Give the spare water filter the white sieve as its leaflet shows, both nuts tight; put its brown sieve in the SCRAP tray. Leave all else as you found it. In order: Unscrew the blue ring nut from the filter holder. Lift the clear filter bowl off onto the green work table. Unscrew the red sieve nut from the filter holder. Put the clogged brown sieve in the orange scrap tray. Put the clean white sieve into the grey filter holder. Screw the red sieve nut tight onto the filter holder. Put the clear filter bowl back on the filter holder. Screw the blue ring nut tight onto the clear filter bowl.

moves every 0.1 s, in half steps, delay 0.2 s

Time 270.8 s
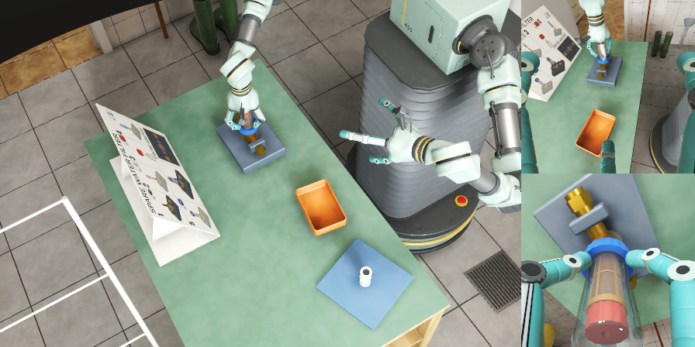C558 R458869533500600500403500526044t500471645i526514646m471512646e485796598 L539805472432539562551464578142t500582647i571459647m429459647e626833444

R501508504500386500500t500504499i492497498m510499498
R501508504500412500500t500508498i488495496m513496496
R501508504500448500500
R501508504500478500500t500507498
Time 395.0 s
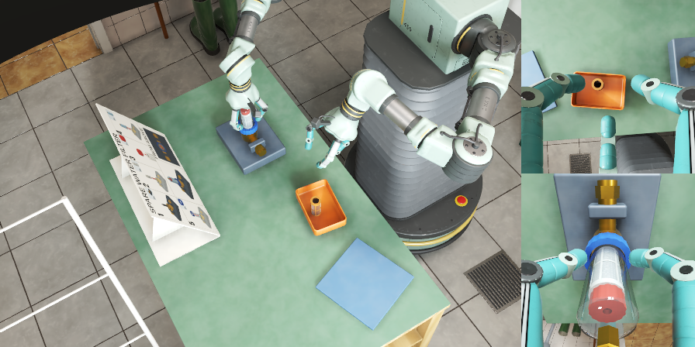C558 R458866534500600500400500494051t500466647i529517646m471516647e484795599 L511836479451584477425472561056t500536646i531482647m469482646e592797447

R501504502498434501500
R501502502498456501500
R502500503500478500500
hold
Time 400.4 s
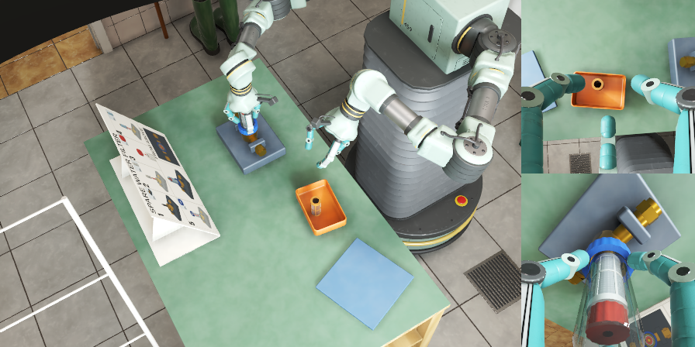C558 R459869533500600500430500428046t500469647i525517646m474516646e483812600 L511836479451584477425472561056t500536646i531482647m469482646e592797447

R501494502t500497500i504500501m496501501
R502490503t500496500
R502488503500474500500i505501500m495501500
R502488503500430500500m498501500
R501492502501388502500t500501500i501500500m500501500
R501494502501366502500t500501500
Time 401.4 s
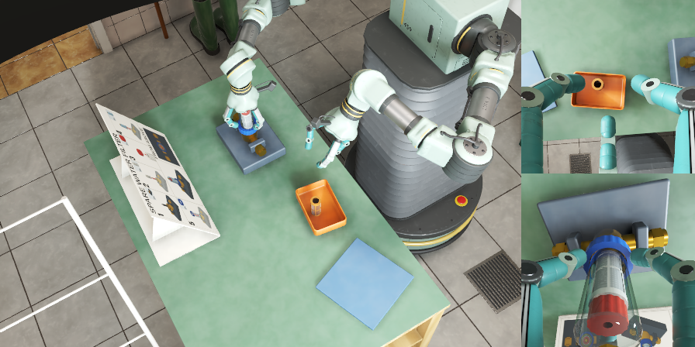C558 R459868533500600500505500400053t500466647i530517647m470517647e483807600 L511836479451584477425472561056t500536646i531482647m469482646e592797447

R502498503500354500500
R501496502500356500500
R501498502500354500500
R501498502501354502500
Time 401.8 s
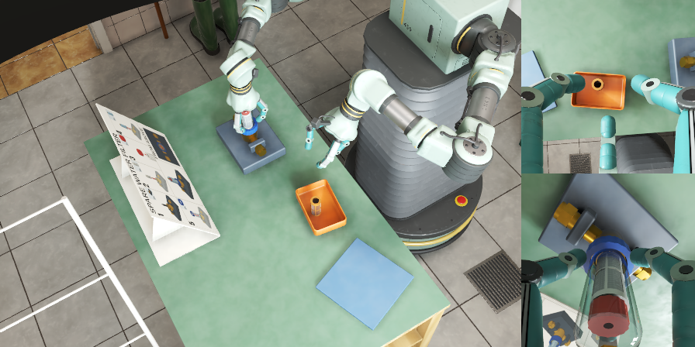C558 R458868533500600500584500445053t500466647i530517647m470517647e483804600 L511836479451584477425472561056t500536646i531482647m469482646e592797447

R502498503501354502500
R502496503501356502500
R502496503500356500500
R501496502500354500500
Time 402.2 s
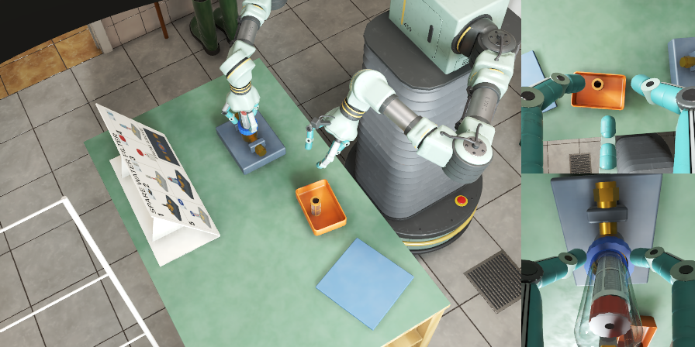C558 R458868533499600500599501515053t500466647i530517647m470517647e483801600 L511836479451584477425472561056t500536646i531482647m469482646e592797447

R501498502500354500500
R502498503500354500500
R502498503500356500500
R502496503501356502500
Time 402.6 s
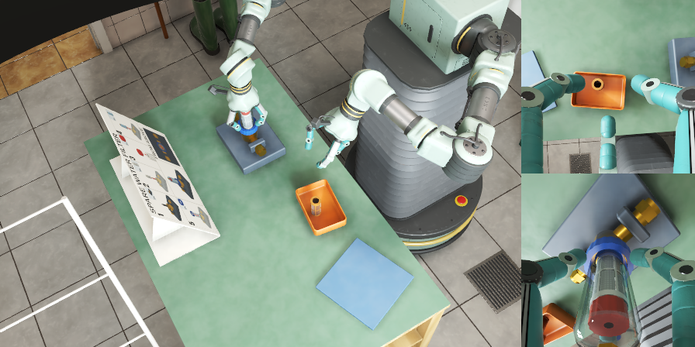C558 R458868533500600500555500584053t500466647i530517647m470517647e484798599 L511836479451584477425472561056t500536646i531482647m469482646e592797447

R502496503501354502500
R502496503501354502500
R502498503500354500500
R501498502500354500500
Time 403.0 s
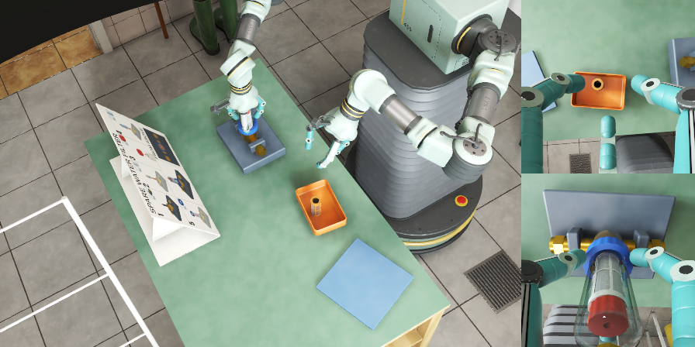C558 R459868533499600500475500597053t500466647i530517647m470517647e484796599 L511836479451584477425472561056t500536646i531482647m469482646e592797447

R501498502502354499500
R501496502500354500500
R502498503500356500500
R502498503500356500500
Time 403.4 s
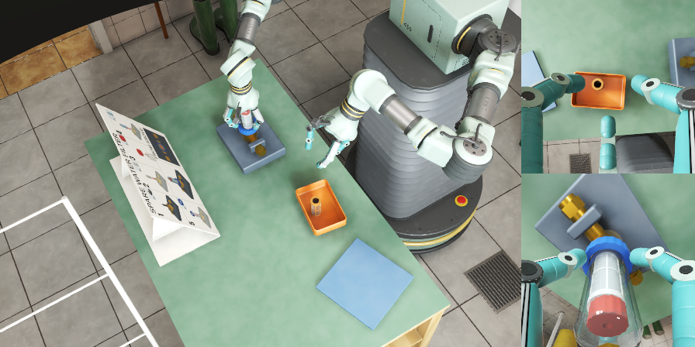C558 R458868533500600500411500546053t500466647i530517647m470517647e484795598 L511836479451584477425472561056t500536646i531482647m469482646e592797447

R502498503501380502500
R502496503501424502500
hold
R501496502500490500500
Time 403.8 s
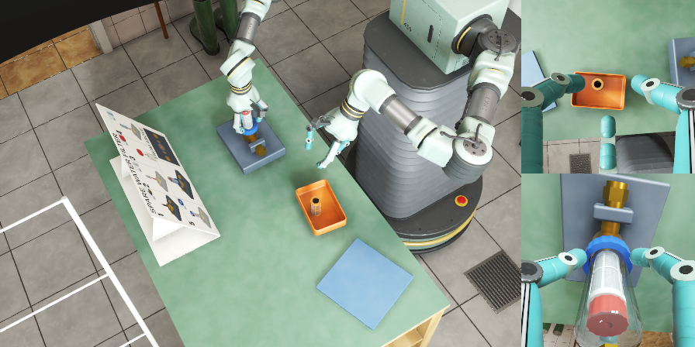C558 R459868533500600500404500471053t500466647i530517647m470517647e485794598 L511836479451584477425472561056t500536646i531482647m469482646e592797447

hold
hold
R502498503
R502500503t500501500i499499500m501500500
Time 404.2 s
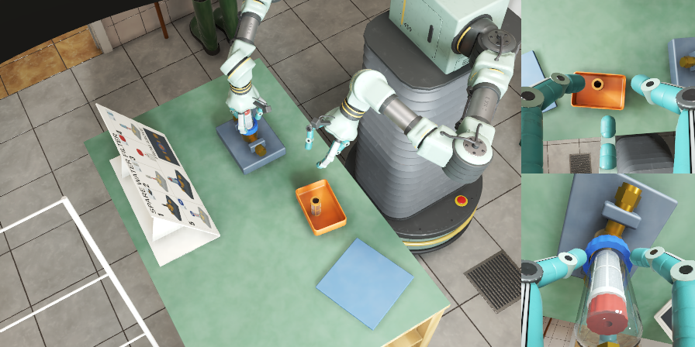C558 R458868533500600500407500463053t500466647i530517647m470517647e485793598 L511836479451584477425472561056t500536646i531482647m469482646e592797447

R502508503t500507498i492495497m508495497
R502518503t500503500i497499500m502499500
R502520503t500508498i489494497m510494497
R502518503500506500500t500498501i502501501m498501501
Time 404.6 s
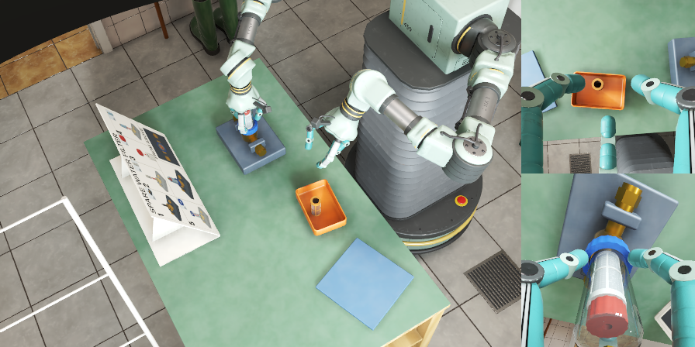C558 R458869533500600500407500463043t500470646i525514645m475514645e485794598 L511836479451584477425472561056t500536646i531482647m469482646e592797447

R502518503502536499500i503502501
R501514504500570497500i504503502m496503502
R502512503500598497500t500497501i505504503m495503503
R502510503499608498500
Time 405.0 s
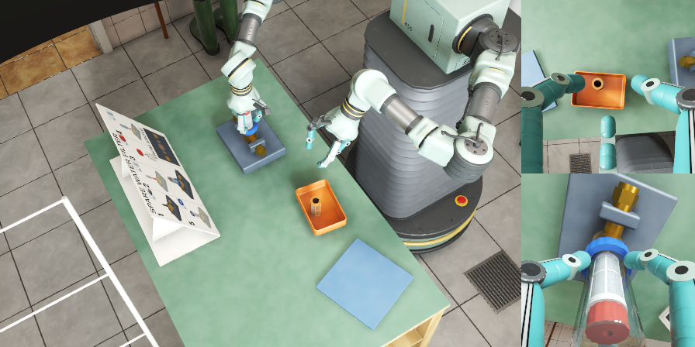C558 R458869533499600500402499478041t500470646i524513645m476514645e485795598 L511836479450584477425472561056t500536646i531482647m469482646e592797447

R502510503500612500500i506504503m494503503
R502510506500614500500i506505502
R504510505499614498500i501501500m493502503
R504508505499614498500i498499499m492502503
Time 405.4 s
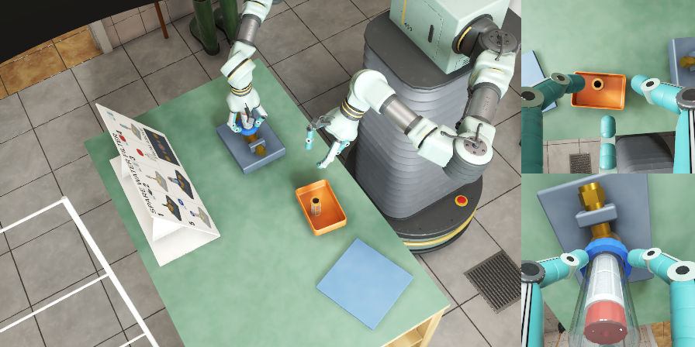C558 R458869533499600500408499539047t500468647i529517648m476516646e485795598 L511836479451584477425472561056t500536646i531482647m469482646e592797447

R504508505499614498500
R505508504497614500500m491502503
R505508504497612500500t500501499
R505506504497612500500t500501500m491501504
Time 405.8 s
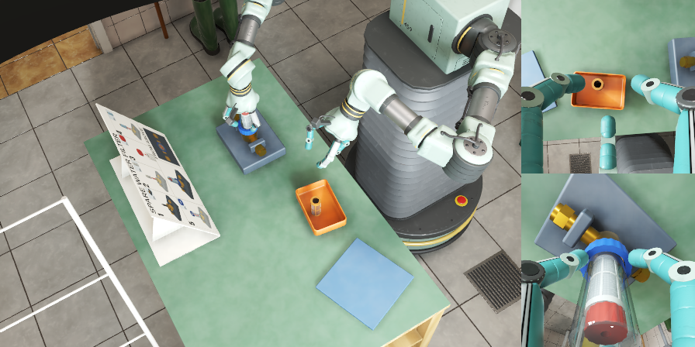C558 R458869533499600501450499587047t500468647i528516647m475516646e484796598 L511836479451584477425472561056t500536646i531482647m469482646e592797447

R505506504497612500500m490501504
R505506504499614498500
R505508504500614500500m489501503
R502508503500614500500
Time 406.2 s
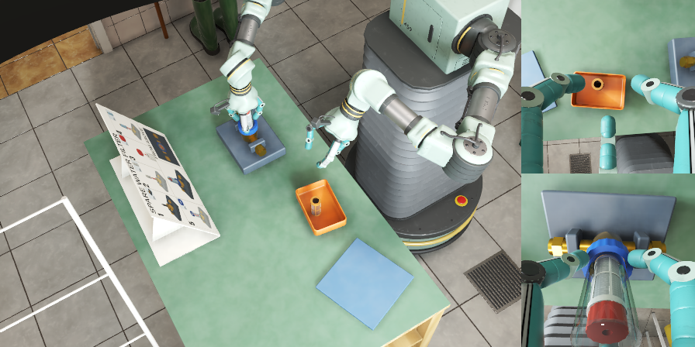C558 R458869533500600500512500599046t500469647i528516647m475516647e484797599 L511836479451584477425472561056t500536646i531482647m469482646e592797447

R504506502498614501500m489502502
R504506502498614501500
R504506502500614500500
R504506502500614500500
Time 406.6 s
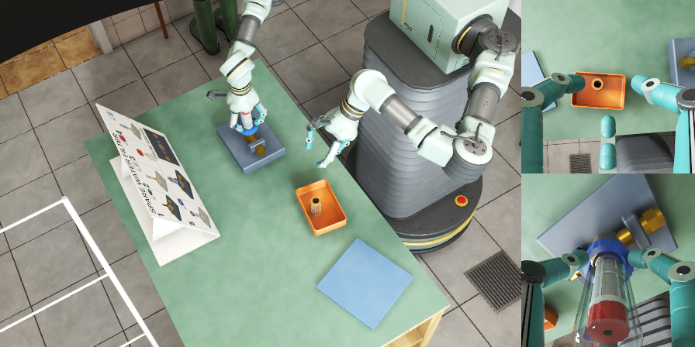C558 R458869534500600500569500572047t500469647i528516647m473515647e484798599 L511836479451584477425472561056t500536646i531482647m469482646e592797447

R502502503500612500500m497501501
R502500503500612500500m506499499
R504500502500612500500i498501500m508499498
R504502502500614500500i497501500
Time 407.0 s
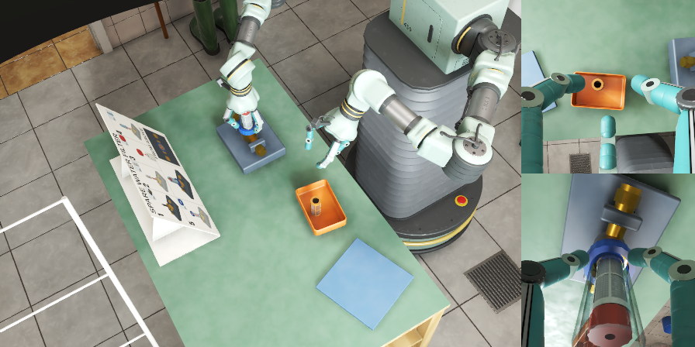C558 R458869534500600500600500508051t500469647i529515647m468517648e484800599 L511836479451584477425472561056t500536646i531482647m469482646e592797447

R502502503498612501500
R502502503498612501500m503499499
R502502503498612501500i496501500m503498499
R501502502499612498500m503498499
